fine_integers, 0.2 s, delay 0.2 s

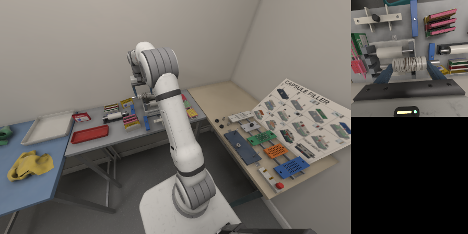R 674 -13 175, 1 -1 -100, 16 99 -1, 89. Camera -5 112 634, 61 -33 -72, -47 -88 0
67392,-1321,17540,2439,31239,-100,8947

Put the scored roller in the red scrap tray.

66437,9521,17657,2561,31198,36,7954
